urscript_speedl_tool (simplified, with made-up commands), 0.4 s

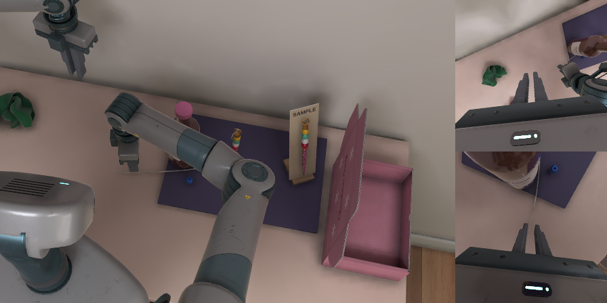R -165 1350 689, 0 100 0, 6 0 -100, 18. L -291 1107 814, 0 100 0, 92 0 -39, 13. Base. Camera 1411, 6 88 48, 100 -7 0

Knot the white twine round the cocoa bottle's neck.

right: speedl(in_tool([-0.033, -0.004, 0.051, 0.00, 0.00, 0.03]), a=5)
right: rq_move(218)
left: speedl(in_tool([0.000, 0.000, 0.000, 0.00, 0.00, 0.00]), a=5)
left: rq_move(229)
set_base([0.000, 0.000, 0.000])
